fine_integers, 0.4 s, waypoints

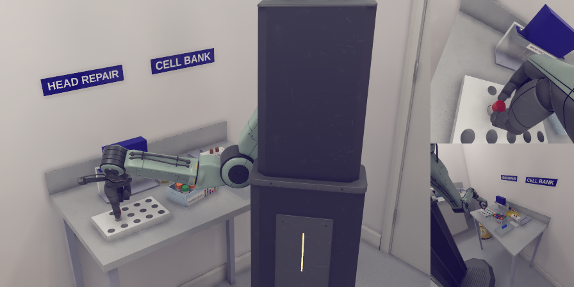R 50 595 60, 0 0 -100, 91 42 0, 10, tips 19 35 148, 21 76 150, 8 53 90, -13 48 79. Base. Camera -1081 -27 821, 89 23 -40, 23 -97 -4
5026,59546,6019,-16914,-26443,16,1047,1931,3463,14830,2072,7571,14995,795,5269,8954,-1336,4849,7939,0,0,0

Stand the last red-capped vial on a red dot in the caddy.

5022,59572,7102,-16913,-26442,15,0,2031,4463,14630,2272,6571,14695,801,5287,8283,-1335,4857,7394,32,-1,2
